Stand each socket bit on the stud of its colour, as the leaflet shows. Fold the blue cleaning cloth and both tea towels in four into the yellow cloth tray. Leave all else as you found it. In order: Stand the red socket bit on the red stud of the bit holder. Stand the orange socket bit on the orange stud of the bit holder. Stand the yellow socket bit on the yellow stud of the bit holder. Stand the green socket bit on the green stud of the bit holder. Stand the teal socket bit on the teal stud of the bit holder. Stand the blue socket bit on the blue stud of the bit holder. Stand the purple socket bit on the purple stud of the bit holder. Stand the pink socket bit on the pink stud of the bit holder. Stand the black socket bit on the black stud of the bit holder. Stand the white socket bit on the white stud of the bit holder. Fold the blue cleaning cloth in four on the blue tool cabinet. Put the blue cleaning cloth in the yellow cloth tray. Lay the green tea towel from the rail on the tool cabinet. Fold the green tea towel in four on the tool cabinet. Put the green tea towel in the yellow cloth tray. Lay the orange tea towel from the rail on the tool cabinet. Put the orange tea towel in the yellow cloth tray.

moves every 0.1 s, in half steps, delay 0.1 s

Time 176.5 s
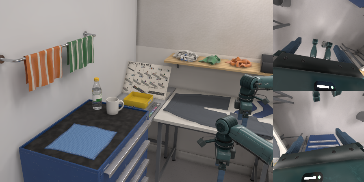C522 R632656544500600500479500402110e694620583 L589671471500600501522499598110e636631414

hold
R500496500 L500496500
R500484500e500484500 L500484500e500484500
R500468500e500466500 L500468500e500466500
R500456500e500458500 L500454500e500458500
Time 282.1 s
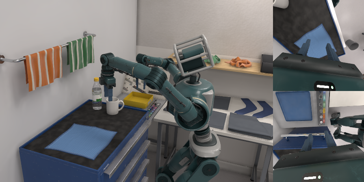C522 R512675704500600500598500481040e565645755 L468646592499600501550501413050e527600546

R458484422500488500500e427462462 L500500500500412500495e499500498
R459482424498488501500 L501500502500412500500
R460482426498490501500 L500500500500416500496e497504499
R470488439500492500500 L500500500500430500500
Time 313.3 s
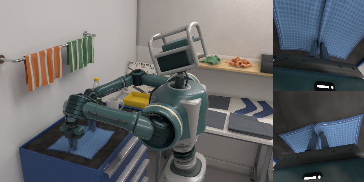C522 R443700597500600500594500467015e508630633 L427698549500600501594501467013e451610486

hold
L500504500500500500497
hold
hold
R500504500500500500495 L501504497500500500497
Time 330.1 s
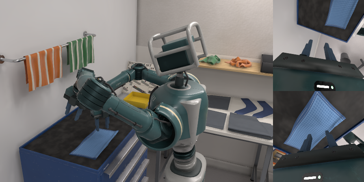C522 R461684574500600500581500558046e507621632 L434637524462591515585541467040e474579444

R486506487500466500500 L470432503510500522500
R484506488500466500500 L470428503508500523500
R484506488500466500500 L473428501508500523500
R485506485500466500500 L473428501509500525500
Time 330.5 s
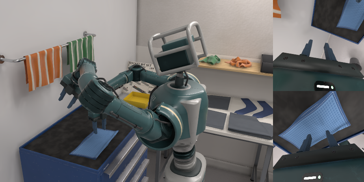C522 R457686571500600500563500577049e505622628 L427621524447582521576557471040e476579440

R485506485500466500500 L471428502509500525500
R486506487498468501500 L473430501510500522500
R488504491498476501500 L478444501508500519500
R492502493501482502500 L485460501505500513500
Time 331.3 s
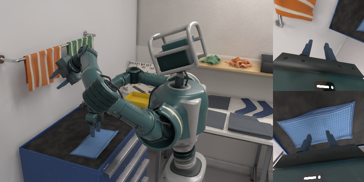C522 R453687567500600500534500594049e501624624 L419600524429564528560577477040e480577438

hold
R502504499
R502510499
R501518497499500498500
R501522497
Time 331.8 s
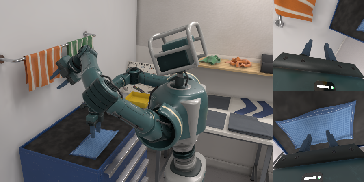C522 R453689567500600500534500594049e501624624 L419600524429564528560577477040e480577438

R501522497
R501522497
R501522497500502500500
R501522497
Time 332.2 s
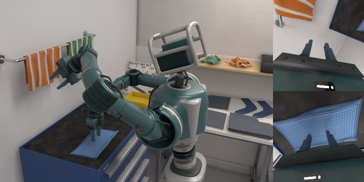C522 R453694566500600500534500594049e501627623 L419600524429564528560577477040e480577438

R502522499
R500522500
R500518500
R499512498
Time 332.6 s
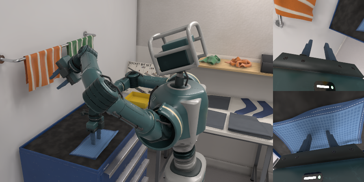C522 R454699566501600500535500594049e501629622 L419600524429564528560577477040e480577438

hold
R500502500
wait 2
R500502500500500500497
hold
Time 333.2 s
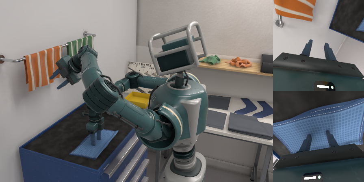C522 R454700566500600500535500594049e501630622 L419600524429564528560577477040e480577438

hold
hold
R500502500500500500496
hold
R500502500500500500497
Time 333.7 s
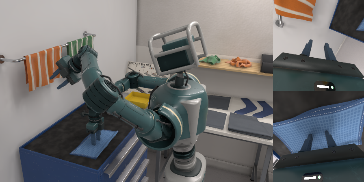C522 R454700566500600500535500594042e501630622 L419600524429564528560577477040e480577438

R500502500500500500490
R500502500499500498497
R500502500499500498505
R500502500500500500500
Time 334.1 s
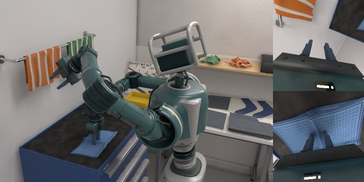C522 R453700566500600500535500594035e501630622 L419600524429564528560577477040e480577438

hold
R501502502500500500496
hold
hold
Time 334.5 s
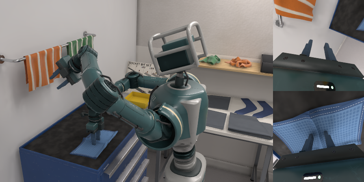C522 R454700566500600500535500594033e501630622 L419600524429564528560577477040e480577438

hold
R500502500500500500496
hold
hold
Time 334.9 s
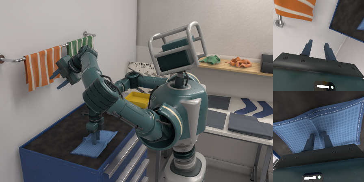C522 R454700566500600500535500594029e501630622 L419600524429564528560577477040e480577438

hold
hold
hold
hold
hold
hold
hold
hold
hold
hold
hold
hold
hold
hold
hold
hold
hold
hold
hold
hold
hold
hold
hold
hold
hold
hold
hold
hold
hold
hold
hold
hold
hold
hold
hold
hold
hold
hold
hold
hold
hold
hold
hold
hold
hold
hold
hold
R500502500500500500496
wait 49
R500502500500500500496
hold
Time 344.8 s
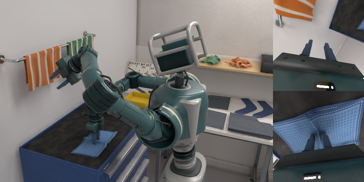C522 R453700566500600500535500594025e501630622 L419600524429564528560577477040e480577438

hold
R500502500500500500497
hold
hold
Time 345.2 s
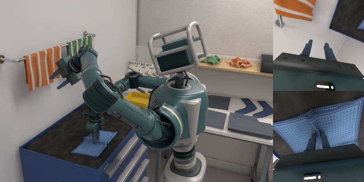C522 R453700566500600500535500594019e501630622 L419600524429564528560577477040e480577438

R500502500499500498497
hold
hold
hold
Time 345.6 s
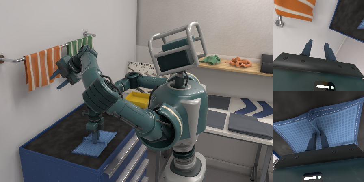C522 R453700566501600500535500594016e501630622 L419600524429564528560577477040e480577438

R501502502500500500497
hold
hold
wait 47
R500502500502500499496
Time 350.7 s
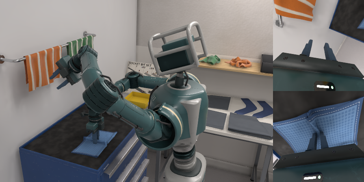C522 R453700566500600499534500594013e501630622 L419600524429564528560577477040e480577438

hold
R500502500500500500500
hold
R501504502500500500497
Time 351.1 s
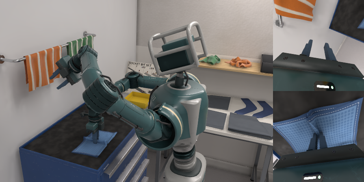C522 R453700566500600500534500594009e501630622 L419600524429564528560577477040e480577438

hold
hold
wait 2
R501504502500500500490
hold
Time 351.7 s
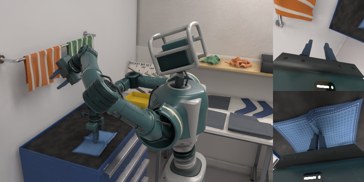C522 R453700566500600500534500594003e501630622 L419600524429564528560577477040e480577438

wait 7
R500492500
R500480500
R500466500
R500456500
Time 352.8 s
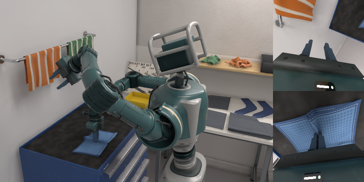C522 R453697566500600500534500594003e501629622 L419600524429564528560577477040e480577438

R500452500
R500452500
R501452502
R500450500
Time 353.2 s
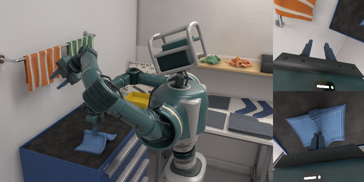C522 R453687566500600500534500594003e501624623 L419600524429564528560577477040e480577438

R500452500
R500452500
R500452500
R501452502e504468498
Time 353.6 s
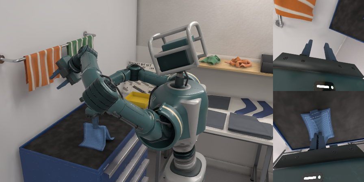C522 R454676566500600500534500594003e502619623 L419600524429564528560577477040e480577438

R502452504
R504454507502502499500
R508458511
R511460517
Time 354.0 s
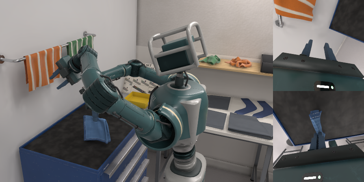C522 R454666567500600500535500594003e503612623 L419600524429564528560577477040e480577438

R516462521
R517460523
R519462522
R517462523
